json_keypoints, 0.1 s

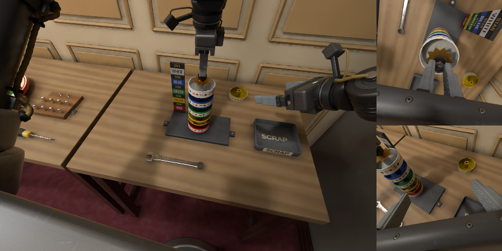R 558 -116 250, 59 57 -57, 69 -72 0, 110. L 572 95 278, 0 0 -100, 98 20 0, 16. Base. Head 15 50. Camera 125 20 567, 62 17 -77, 26 -97 0
{"right": {"points": [486.7, -184.2, 318.5, 512.7, -69.0, 250.0, 602.5, -163.0, 249.5]}, "left": {"points": [571.5, 95.3, 397.7, 589.2, 98.8, 277.7, 553.9, 91.7, 277.7]}, "base": [0.0, 0.0, 0.000], "head": [0.261, 0.876]}

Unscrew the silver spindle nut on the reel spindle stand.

{"right": {"points": [486.7, -184.2, 318.7, 512.6, -69.1, 250.2, 602.5, -163.0, 249.7]}, "left": {"points": [571.5, 95.2, 398.5, 579.0, 101.8, 278.5, 564.1, 88.4, 278.5]}}
